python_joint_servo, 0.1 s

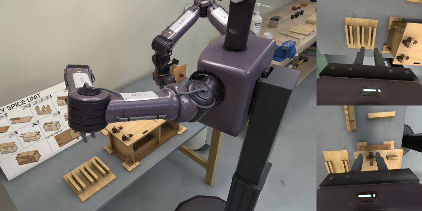R joints 116 23 -121 114 -73 14 94, 407 -122 191, -2 -17 -99, -99 15 0, 36. L joints 120 61 -126 103 -78 11 -62, 465 341 209, 0 0 -100, -19 -98 0, 26. Torso joints 829. Base. Camera -186 761 901, 47 -65 -60, -81 -58 -1
right.servo_j([2.018, 0.401, -2.106, 1.987, -1.266, 0.249, 1.637])
right.gripper.move(0.036)
left.servo_j([2.089, 1.065, -2.193, 1.803, -1.356, 0.198, -1.078])
left.gripper.move(0.026)
torso.move(0.829)
base.move(0.000, 0.000, 0.000)

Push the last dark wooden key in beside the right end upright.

right.servo_j([2.036, 0.532, -2.173, 2.029, -1.242, 0.192, 1.463])
left.servo_j([2.088, 1.062, -2.192, 1.803, -1.356, 0.198, -1.075])
